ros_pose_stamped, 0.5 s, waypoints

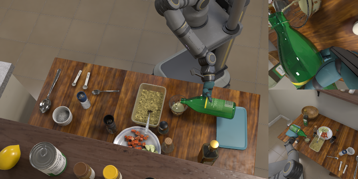R 324 471 129, 45 85 26, 15 21 -97, 70, tips 13 -3 105, 18 78 105, 3 79 105. Camera 798 796 1398, -17 -41 -90, -86 51 -7
pose: {position: {x: 0.3242, y: 0.4710, z: 0.1291}, orientation: {x: -0.593, y: 0.138, z: -0.203, w: 0.767}}
gripper: {position: 0.0695}
thumb: {thumb_x: 0.0126, thumb_y: -0.0034, thumb_z: 0.1049}
index: {index_x: 0.0180, index_y: 0.0785, index_z: 0.1053}
middle: {middle_x: 0.0034, middle_y: 0.0789, middle_z: 0.1052}

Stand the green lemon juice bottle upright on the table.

pose: {position: {x: 0.3220, y: 0.4727, z: 0.1245}, orientation: {x: -0.642, y: 0.039, z: -0.274, w: 0.715}}
gripper: {position: 0.0543}
thumb: {thumb_x: 0.0143, thumb_y: 0.0344, thumb_z: 0.1038}
index: {index_x: 0.0173, index_y: 0.0498, index_z: 0.1024}
middle: {middle_x: 0.0035, middle_y: 0.0622, middle_z: 0.1033}
